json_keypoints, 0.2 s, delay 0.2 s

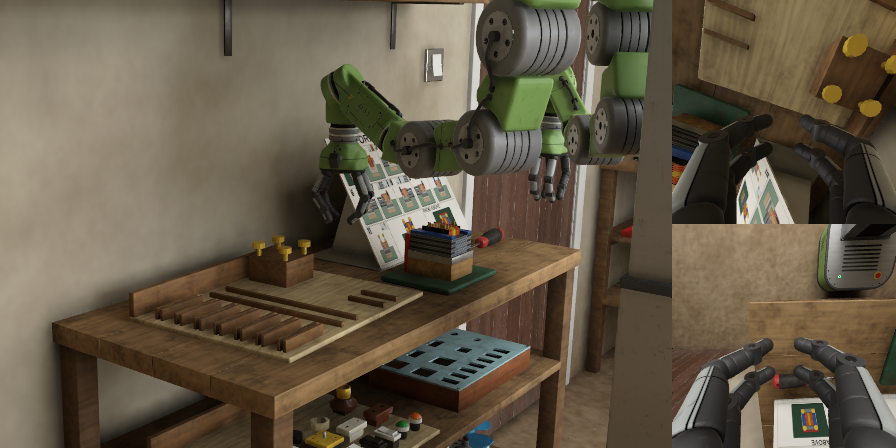R 332 -504 135, 0 0 -100, 0 100 0, 22, tips 18 -19 147, 18 19 147, -18 19 147, -18 -19 146. L 554 -18 132, -1 0 -100, 93 36 -1, 28, tips 19 24 145, 18 -21 145, -18 -21 145, -18 20 145. Base. Camera -513 1476 536, 57 -79 -22, -81 -59 2
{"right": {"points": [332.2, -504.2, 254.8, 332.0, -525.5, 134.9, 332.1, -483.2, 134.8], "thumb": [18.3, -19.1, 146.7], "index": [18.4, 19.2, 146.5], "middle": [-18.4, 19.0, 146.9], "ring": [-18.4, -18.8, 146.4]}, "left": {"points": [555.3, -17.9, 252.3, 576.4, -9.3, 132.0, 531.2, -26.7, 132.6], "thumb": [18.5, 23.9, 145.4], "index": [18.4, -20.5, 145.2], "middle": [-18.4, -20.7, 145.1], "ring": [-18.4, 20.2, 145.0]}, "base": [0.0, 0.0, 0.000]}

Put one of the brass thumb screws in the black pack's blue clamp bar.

{"right": {"points": [332.5, -504.2, 254.8, 332.3, -525.6, 134.8, 332.4, -483.0, 134.8], "thumb": [18.3, -19.9, 146.3], "index": [18.4, 19.5, 146.6], "middle": [-18.4, 19.1, 146.6], "ring": [-18.4, -18.9, 147.0]}, "left": {"points": [598.4, 24.0, 233.8, 625.3, 24.8, 113.6, 569.6, 23.1, 114.0], "thumb": [18.5, 26.4, 146.2], "index": [18.4, -25.0, 146.1], "middle": [-18.4, -25.7, 146.1], "ring": [-18.4, 26.2, 146.0]}, "base": [0.0, -0.2, 0.000]}
